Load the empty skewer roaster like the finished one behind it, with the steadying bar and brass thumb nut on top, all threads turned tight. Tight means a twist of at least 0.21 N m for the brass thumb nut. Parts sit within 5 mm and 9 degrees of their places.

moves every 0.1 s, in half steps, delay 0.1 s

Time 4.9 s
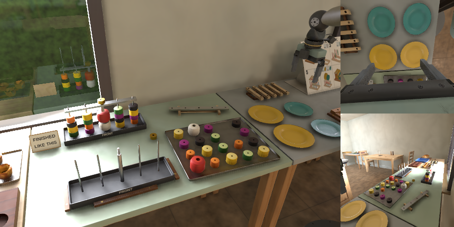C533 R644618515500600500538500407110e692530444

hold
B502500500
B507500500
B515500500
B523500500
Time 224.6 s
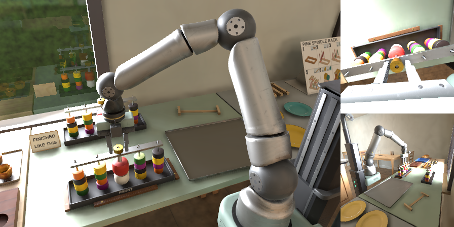C533 R458640417500600500597500523039e540543417

hold
hold
hold
R500500500500508500500
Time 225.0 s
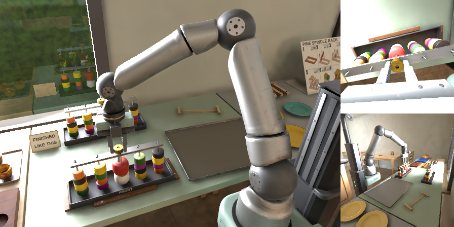C533 R458640417500600500597500524030e539543417

R500500500500542500500
R500500500500578500504
R502500500500596500500
R502500500500598500500
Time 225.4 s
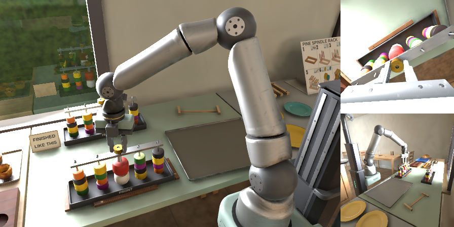C533 R458640416500600500599500483030e539541413

R502500500500598500500
R502500500500598500500e495492476
R502500500500598500500
R504500500500598500500
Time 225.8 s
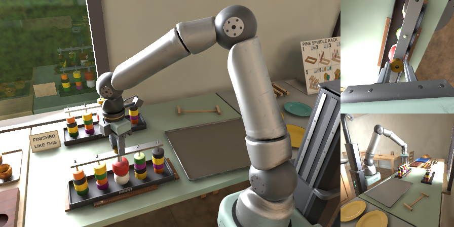C533 R458641417500600500561500421030e537539407

R504500500500598500500
R504500498500600498500
R504500498500600498500e494496482
R504500498500598498500
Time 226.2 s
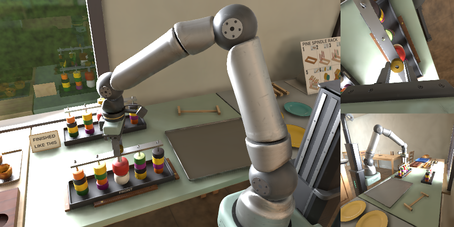C533 R458641417499600500490500401030e535537401

R504500498500598498500
R504500498500598498500
R504500496500598498500
R504500496500598498500
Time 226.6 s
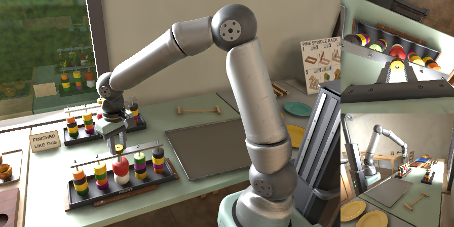C533 R458641417500600500425500434030e534536397

R504500496500598500500e496498490
R502500496500598500500
R502500496498598500500
R502500496498596500500
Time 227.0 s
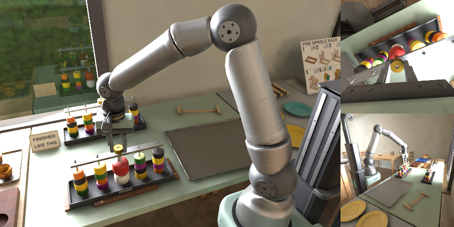C533 R458641417500600501400500504030e533536394

R502500496498582500500
R500500496500568500500
R500500496500560500500
R500500496500552500500
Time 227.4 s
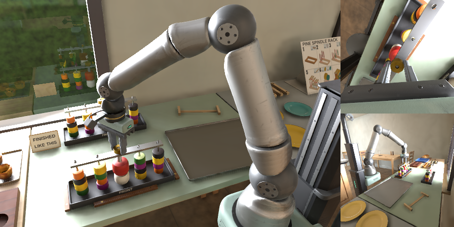C533 R458641417500600500420500560030e531536391

R500500496500544500500
R500500496500538500500
R500500496500530500500
R500500496498524500500
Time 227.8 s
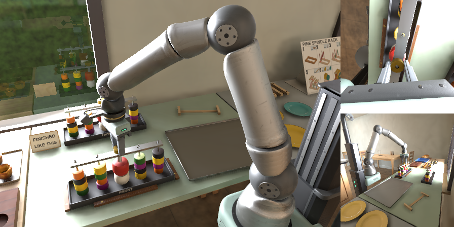C533 R458641417500600500442500582031e531536389

R500500496498514500500
R500500498500506500500
hold
hold
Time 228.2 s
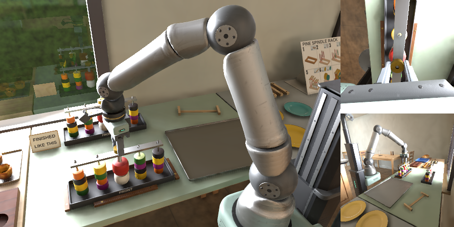C533 R458641417500600500449500586031e531536389

R502500498500502500519
hold
hold
hold
R498498500
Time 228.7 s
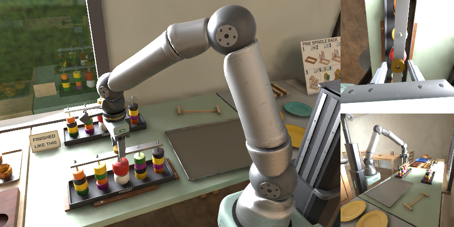C533 R458641417500600500450500587050e531536389

R500482500e510498504
R500460500
R504432502
R510414504
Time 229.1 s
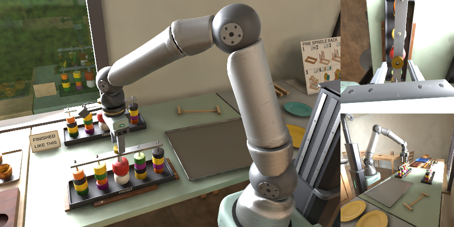C533 R458634417500600500450500587050e533535389

R539424521
R567444540
R583462548
R583472548
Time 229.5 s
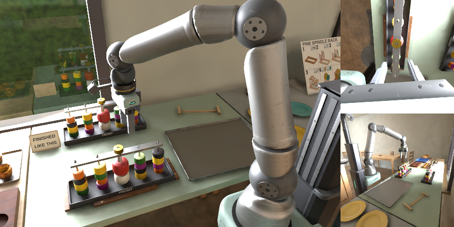C533 R469619423500600500450500587050e543531385

R567482538
R547490527
R522496513
hold
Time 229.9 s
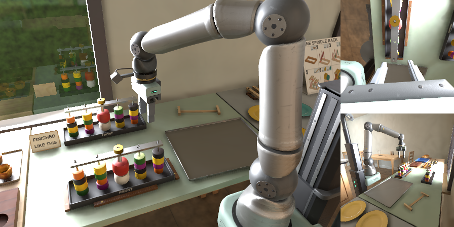C533 R482616430500600500450500587050e552529381

R500500500
hold
hold
hold
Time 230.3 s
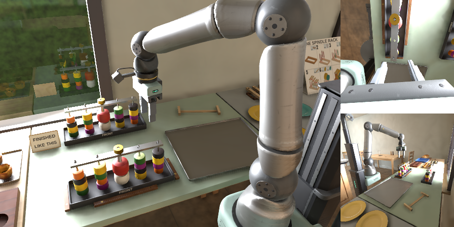C533 R482616430500600500450500587050e553529381

hold
hold
hold
hold
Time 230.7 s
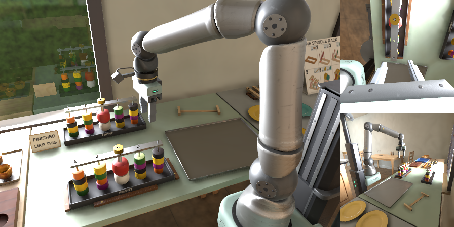C533 R482616430500600500450500587050e553529381

done
